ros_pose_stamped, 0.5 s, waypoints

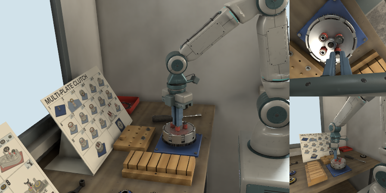R 398 91 928, 0 0 -100, -81 59 0, 9. Base. Camera 230 1056 1402, 27 -90 -35, -96 -26 -6
pose: {position: {x: 0.3984, y: 0.0910, z: 0.9278}, orientation: {x: 0.454, y: -0.891, z: -0.002, w: 0.001}}
gripper: {position: 0.0088}
base: {forward: 0.0000, left: 0.0000, turn_left: 0.000}

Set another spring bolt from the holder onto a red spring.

pose: {position: {x: 0.4010, y: 0.0898, z: 0.9412}, orientation: {x: 0.505, y: -0.863, z: -0.001, w: 0.001}}
gripper: {position: 0.0238}
base: {forward: -0.0001, left: 0.0000, turn_left: 0.000}
